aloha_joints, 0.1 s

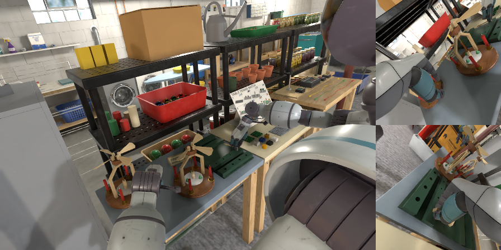R joints 71 44 -50 73 96 -71 -88, 790 -289 817, 22 2 -97, -11 99 0, 0, tips 22 44 153, 25 71 155, 9 53 89. L joints 30 49 -11 123 39 -57 6, 662 291 928, 33 2 -94, -85 45 -28, 16, tips 21 -33 153, 23 -84 155, 9 -54 93. Torso joints 484. Base. Camera 1 453 1546, 79 -42 -46, -52 -85 -11
[0.517, 0.857, -0.197, 2.155, 0.679, -1.003, 0.101, 0.13, 0.021, -0.033, 0.153, 0.023, -0.084, 0.155, 0.009, -0.054, 0.093, 1.238, 0.761, -0.879, 1.269, 1.667, -1.240, -1.535, 0.00, 0.022, 0.044, 0.153, 0.025, 0.071, 0.155, 0.009, 0.053, 0.089, 0.484, 0.000, 0.000, 0.000]

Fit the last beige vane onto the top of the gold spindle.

[0.517, 0.858, -0.196, 2.155, 0.679, -1.003, 0.101, 0.13, 0.022, -0.033, 0.153, 0.023, -0.084, 0.155, 0.009, -0.054, 0.093, 1.245, 0.767, -0.875, 1.283, 1.668, -1.249, -1.521, 0.00, 0.023, 0.054, 0.150, 0.026, 0.060, 0.151, 0.009, 0.053, 0.085, 0.484, 0.000, 0.000, 0.000]
